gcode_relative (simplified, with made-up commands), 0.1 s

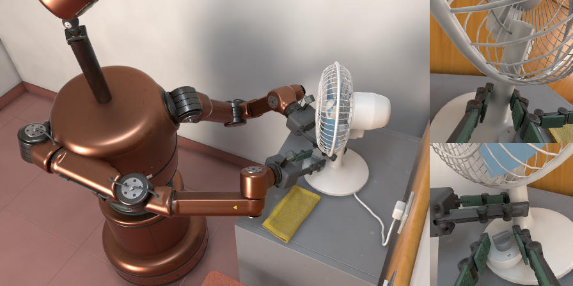R 414 596 859, -34 87 -34, 93 37 1, 44. L 427 663 887, 92 34 -20, 34 -94 0, 33. Camera 1184 143 1839, -69 13 -71, 27 96 -9

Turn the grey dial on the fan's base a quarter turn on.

T2 G91 G1 X0.0 Y0.0 Z0.0 A0.0 B0.0 C0.0 S0.0
